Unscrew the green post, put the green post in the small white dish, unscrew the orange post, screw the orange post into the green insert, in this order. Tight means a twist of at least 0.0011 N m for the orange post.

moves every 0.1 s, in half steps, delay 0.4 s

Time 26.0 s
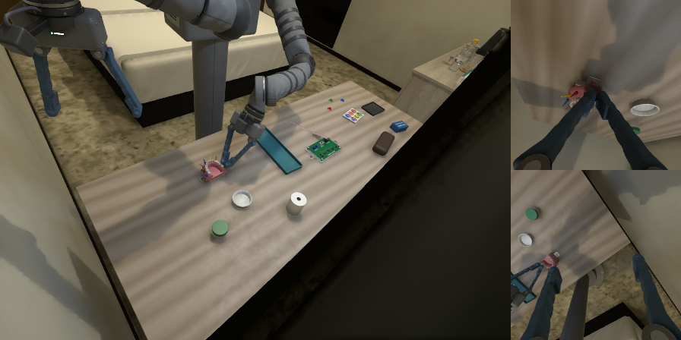C548 R437583348500600500402500480124e493547402 L500647381465586463578505437002e563602477

L500500500497506496500
L500500500484538483500
L500500500470574467500
L501500498460602455500
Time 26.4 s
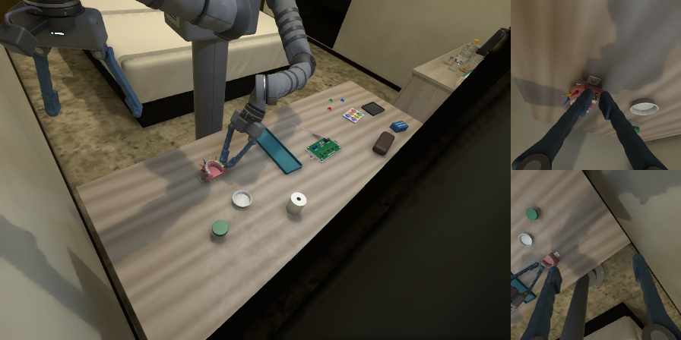C548 R437583348500600500402500480124e493547402 L500647381465586463578505437012e564602477

L500500500457612452500
L502502501456616449500
L502502501456616449500
L502500501455616451500
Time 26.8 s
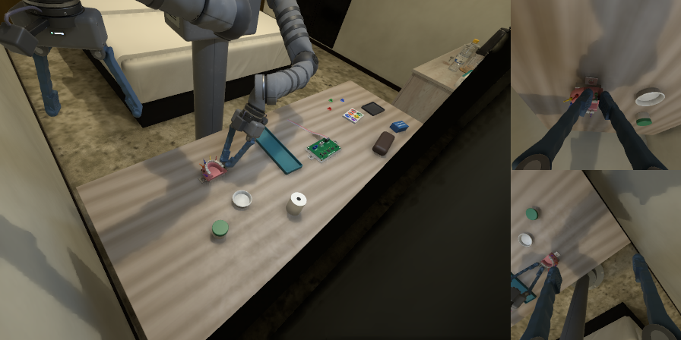C548 R437583348500600500402500480124e493547402 L500647381465586463558489420012e565600476

L500500500455616451500
L500500500455616451500
L500500500456618449500
L500498500456618449500
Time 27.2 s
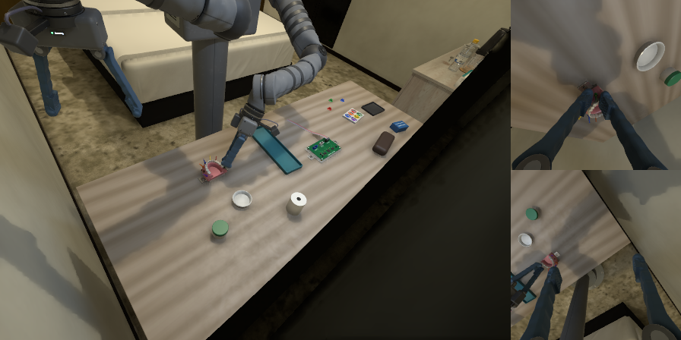C548 R437583348500600500402500480124e493547402 L500647381466587463480455413012e571589473

L500498500455618451500
L500500500455618451500
L500500500455616451500
L500500500456616449500
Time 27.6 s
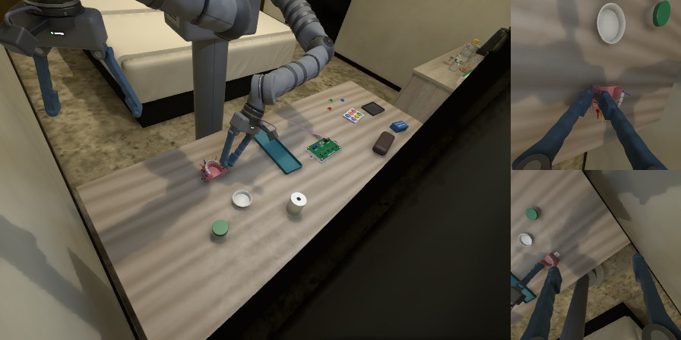C548 R437583348500600500402500480124e493547402 L500647381467587464426452454012e573583470

L500500500458618450500
L500500500458618450500
L502500501458618450500
L502500501458618450500
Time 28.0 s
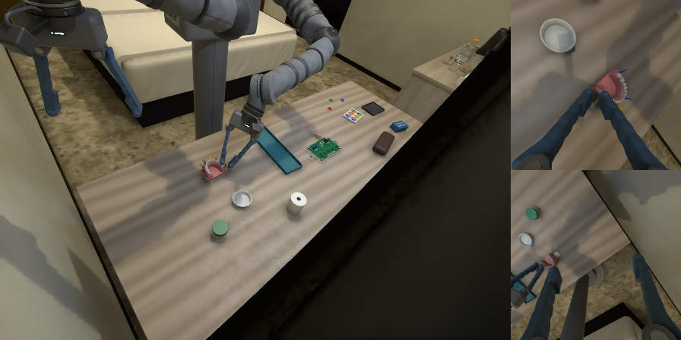C548 R437583348500600500402500480124e493547402 L500647381467587463406475525012e574575468

L502500501458618450500
L500500500458618450500
L500498500458618450496
L500500500460618451500
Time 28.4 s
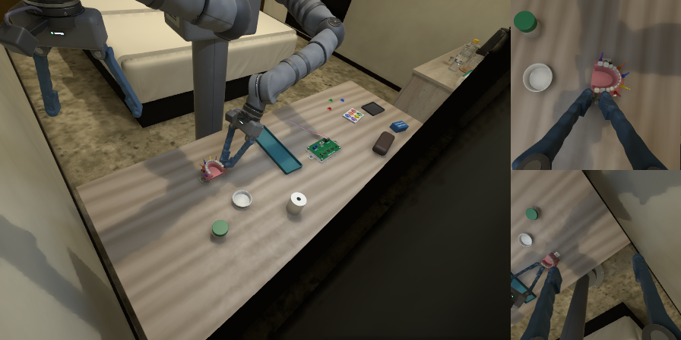C548 R437583348500600500402500480124e493547402 L500647381468587464443513581012e574567465

L500500500460618451500
L500500500460618451500
L500500500460618451500
L500500500460620451500
